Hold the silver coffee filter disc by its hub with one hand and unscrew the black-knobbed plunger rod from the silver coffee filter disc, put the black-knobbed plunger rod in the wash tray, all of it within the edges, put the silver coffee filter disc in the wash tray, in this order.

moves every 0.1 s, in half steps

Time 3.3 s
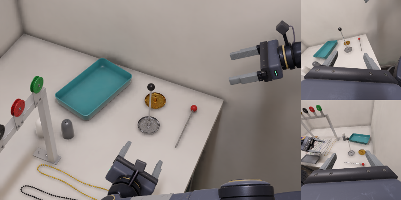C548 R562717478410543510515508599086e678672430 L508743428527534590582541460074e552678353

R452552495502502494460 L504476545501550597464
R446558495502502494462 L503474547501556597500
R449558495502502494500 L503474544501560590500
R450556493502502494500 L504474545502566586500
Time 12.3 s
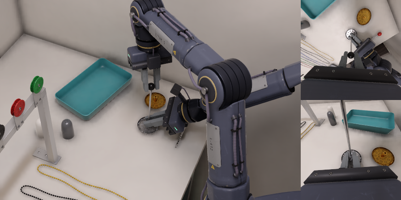C548 R509777479420557517520500598010e620697462 L512739478509597475595500532020e549677426

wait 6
L501498498500500500510
hold
hold
hold
hold
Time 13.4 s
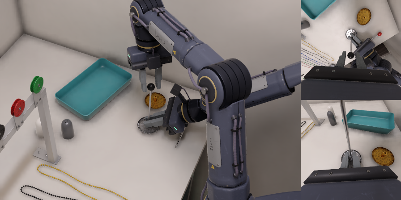C548 R509777479420557517520500598010e620697462 L512738478509597475595500532030e549677427

L504498498500514500500
L501496498502534501500
L501496498502560501500
L501496498499586502500
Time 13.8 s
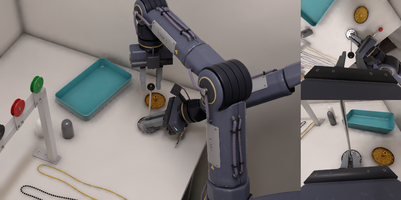C548 R509777479420557517520500598010e620697462 L511738478502597475600500509030e549676425

L501498498499602502500
L501498498500606500500
L501498498500606500500
L500498500500604500500
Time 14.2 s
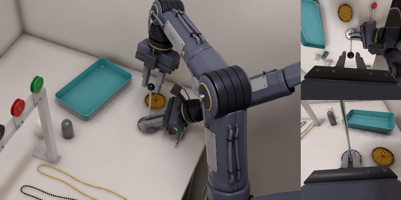C548 R509777479420557517520500598010e620697462 L511738478484597480579500439030e547673417

L500498500500606500500
L500498500500606500500
L502498501500606500500
L502498501500606500500
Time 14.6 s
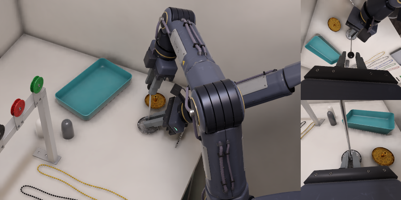C548 R509777479420557517520500598010e620697462 L511738479474597497514500401030e542672405

L503500500500604500500
L503500500500606500500
L504498501500606500500
L504498501500606500500
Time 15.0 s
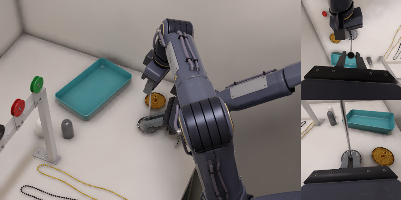C548 R509777479420557517520500598010e620697462 L511738479479597515442500419030e535672393

L504498501500608500500
L503498500500608500500
L504498498500606500500
L504498498500606500500
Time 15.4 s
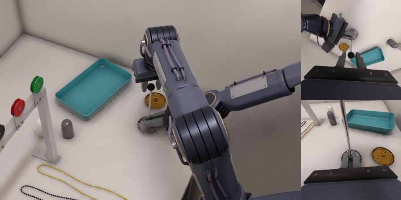C548 R509777479420557517520500598010e620697462 L512738479496597525401500483030e533673389

L504498498500604500500
L504500498500608500500
L504500498502606501500
L504498498502606501500
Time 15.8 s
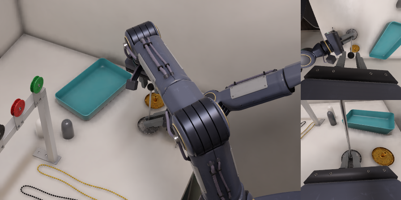C548 R509777479420557517520500598010e620697462 L512739479515597521417500556030e534673395

L504498498500604500500
L504500498500606500500e504506562
L502500497502606501500
L502498497502608501500
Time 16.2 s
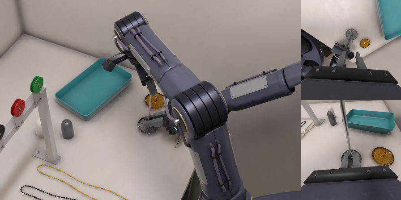C548 R509777479420557517520500598010e620697463 L512739479525597506479500598030e534674407

L501498496500592500500
L502500497500574500500
L502500497500544500500
L504498498500520500500
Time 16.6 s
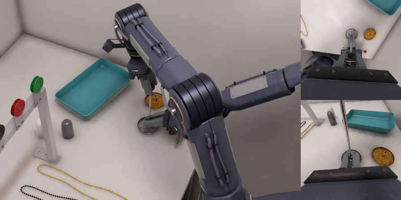C548 R509777479420557517520500598010e620697463 L512739478525597492532500595030e533676413

L503498500
hold
L501498498500498500470
hold
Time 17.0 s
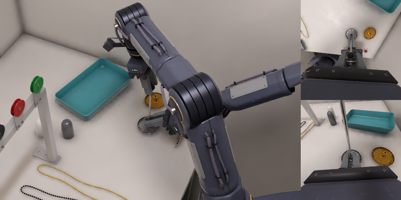C548 R509777479420557517520500598010e620697463 L512739479525596491533500594030e533676414

hold
hold
hold
L503498500502488501500
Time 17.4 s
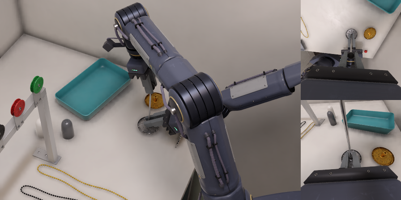C548 R509777479420557517520500598010e620697463 L512739479525596491532500595020e533676414

L503498500502466501500
L503498500500438500500
L503498500500414500500
L502498501500400500500
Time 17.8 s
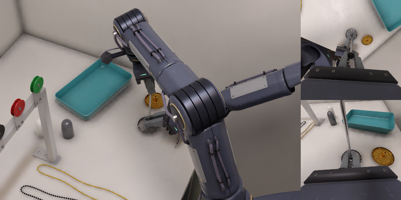C548 R509777479420557517520500598010e620697463 L512739479525597505484500599020e533675408

L502498501500396500500
L502498501500394500500
L501498498498396499500
L501498498498396499500
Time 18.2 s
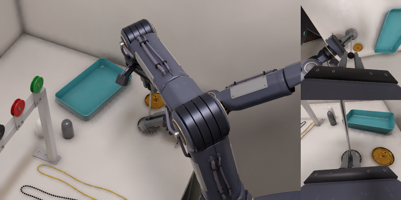C548 R509777479420557517520500598010e620697463 L512739479515597521420499560020e534673397

L501498498498392499500
L501498498498392499500
L501498498501394498500
L501498498501394498500
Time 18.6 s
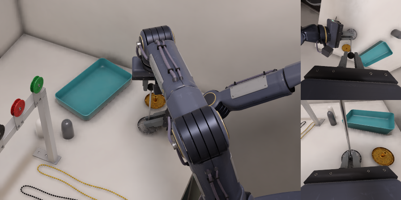C548 R509777479420557517520500598010e620697463 L511739479495596526401499487020e533673389

L501498498501396498500
L501498498500396497500
L501498498501392498500
L502498497501392498500e523494539
